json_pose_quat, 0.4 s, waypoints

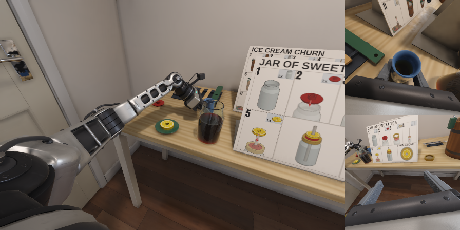R 290 -357 173, 79 47 -39, 52 -85 3, 110. L 628 250 30, 46 -64 -62, -81 -58 0, 48. Base. Head 38 33. Camera 110 55 351, 66 52 -54, 62 -79 0
{"right": {"position": [0.290, -0.357, 0.173], "rotation": [0.139, -0.800, -0.233, -0.536], "gripper": 0.110}, "left": {"position": [0.628, 0.250, 0.030], "rotation": [0.199, 0.801, -0.410, 0.389], "gripper": 0.048}, "base": [0.000, 0.000, 0.000], "head": [0.664, 0.575]}

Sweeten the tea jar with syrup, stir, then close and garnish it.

{"left": {"position": [0.626, 0.249, 0.047], "rotation": [0.197, 0.798, -0.416, 0.390], "gripper": 0.043}}
